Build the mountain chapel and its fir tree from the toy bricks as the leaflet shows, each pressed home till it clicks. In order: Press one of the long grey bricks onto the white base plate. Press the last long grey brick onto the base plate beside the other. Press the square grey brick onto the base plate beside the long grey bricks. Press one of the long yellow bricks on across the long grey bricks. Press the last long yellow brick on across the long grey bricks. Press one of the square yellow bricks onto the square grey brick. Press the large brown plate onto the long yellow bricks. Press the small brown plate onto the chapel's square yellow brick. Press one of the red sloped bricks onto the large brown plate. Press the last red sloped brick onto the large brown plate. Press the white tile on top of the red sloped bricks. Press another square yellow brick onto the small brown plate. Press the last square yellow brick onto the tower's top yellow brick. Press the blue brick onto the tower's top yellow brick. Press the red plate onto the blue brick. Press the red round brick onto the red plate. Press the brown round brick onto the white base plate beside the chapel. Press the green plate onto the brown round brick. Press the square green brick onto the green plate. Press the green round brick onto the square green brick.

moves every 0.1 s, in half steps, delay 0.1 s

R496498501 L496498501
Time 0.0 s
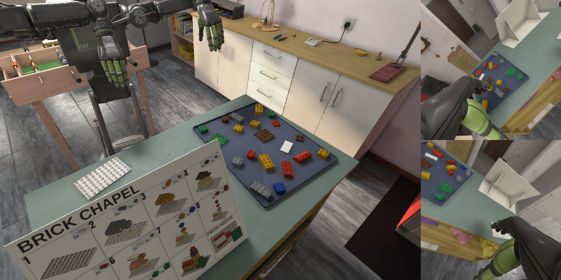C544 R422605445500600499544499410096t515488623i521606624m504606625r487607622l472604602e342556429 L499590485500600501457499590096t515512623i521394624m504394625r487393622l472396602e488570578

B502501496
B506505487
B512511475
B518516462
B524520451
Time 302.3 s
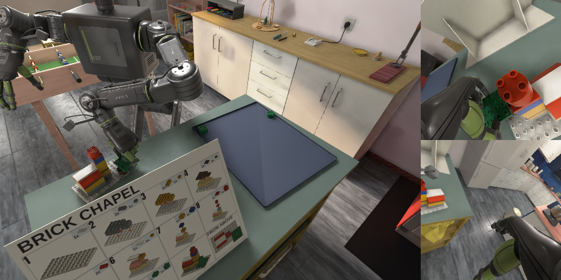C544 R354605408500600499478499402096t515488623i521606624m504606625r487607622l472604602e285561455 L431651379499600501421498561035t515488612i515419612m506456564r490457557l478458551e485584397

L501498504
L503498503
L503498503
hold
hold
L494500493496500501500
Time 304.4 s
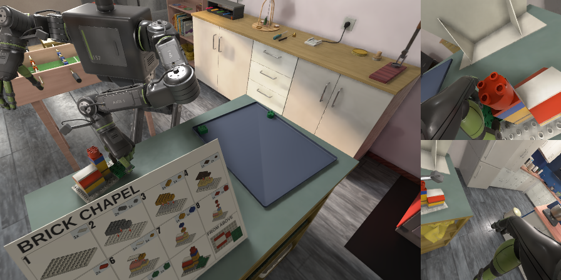C544 R354605408500600499478499402096t515488623i521606624m504606625r487607622l472604602e285561455 L427654375496600495421500562036t515488611i515419612m506456564r490457557l478458551e482587396

hold
L503508503t501486498i502513497
L503498503t500499500i500501500
L501494504t500502503i500498504
L501492504t500502504i500497505
L501490504
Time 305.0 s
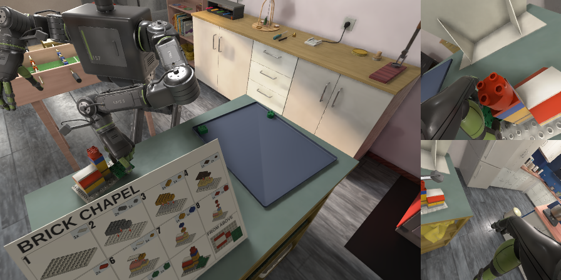C544 R354605407500600500478500402096t515488623i521606624m504606625r487607622l472604602e285561455 L427654375496600496422500562036t515488612i515419613m506456564r490457557l478458551e482587396

L501484504t500502502e502488499
L501468502m500500502r500501502l500501501e504476499
L502456501m500501506r500500503l500502504
L501468502i500499500m500500506r500500504l501502505
Lm500500506r500501503
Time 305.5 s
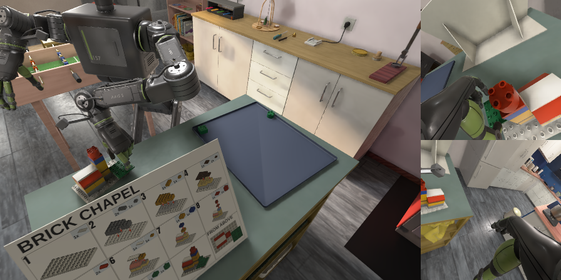C544 R354605408500600500478499402096t515488623i521606624m504606625r487607622l472604602e285561455 L427648375496600496422500562040t515491616i515416617m506456566r490458558l478459553e483583396

Lm500500505r500501502l500500503
Lr500503504l500500502
Lr500500502
Lt500502502i501497503m500500505
Lt501508506i503490507m499496522l501501501
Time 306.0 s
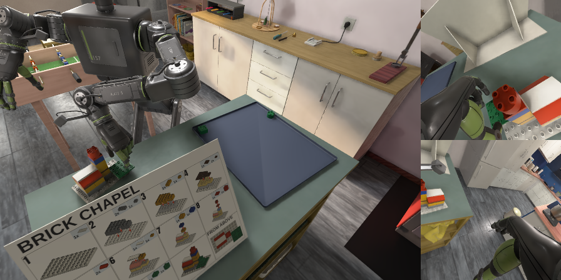C544 R354605408500600499478499402096t515488623i521606624m504606625r487607622l472604602e285561455 L427646375496600496422500562041t515491616i515415617m506456573r490460563l478460558e483582396

Lt501515508i505485508m499474544r500500501
Lt495517505i505486505m500449546r500500502
Lt499512502i506493501m501447529l500500501
Lt501506500i504495499m501460509r500500502
Lt502503499m501480500r500501501
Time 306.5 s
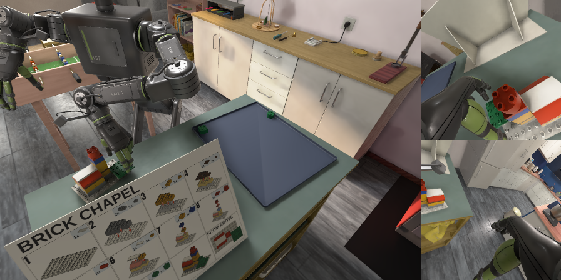C544 R354605408500600499478499402096t515488623i521606624m504606625r487607622l472604602e285561455 L427647375496600496422500562089t513510623i521397625m506413625r490459565l479461559e483582396

hold
hold
hold
L514494504498506501500t500484502i500514501m500511500
L529492508499516502500t500482502i500515501m500512500
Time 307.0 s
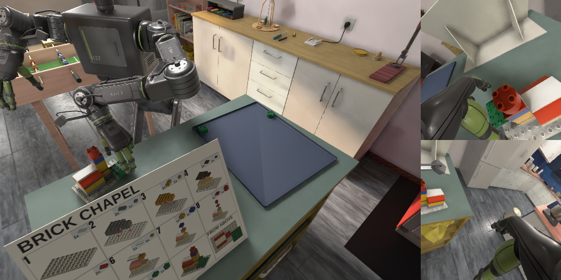C544 R354605408500600499478499402096t515488623i521606624m504606625r487607622l472604602e285561455 L427647375496600496422500562096t515512623i523394624m506394625r490460566l479461560e483582396

L544494510499526502500t500483501i500514500m500512500
L556494514497532503500t500488500i500511500m500512500
L560496514497536503500t500487500i500513500m500512500
L561496516497536503500t500491500i500513500m500512500
L560496514497536503500i500505500m500512500e592492576
